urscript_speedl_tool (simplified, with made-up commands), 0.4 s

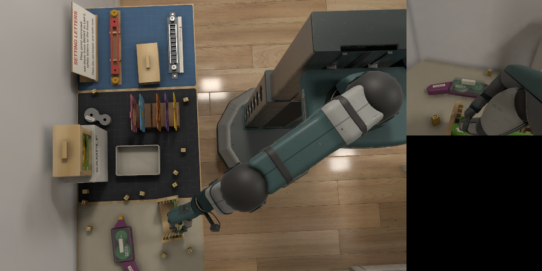R -74 1256 -165, -8 79 -61, -100 -5 6, 0, tips 15 37 125, 16 54 126, 6 45 63. Base. Camera 1398, 1 99 12, 100 -1 0

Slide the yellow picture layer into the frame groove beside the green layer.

speedl(in_tool([-0.104, 0.024, -0.131, -0.14, 0.01, 0.30]), a=5)
rq_move(239)
set_thumb([-0.001, -0.003, 0.000])
set_index([0.000, 0.008, -0.001])
set_middle([0.000, -0.002, 0.014])
set_base([0.000, 0.000, 0.000])
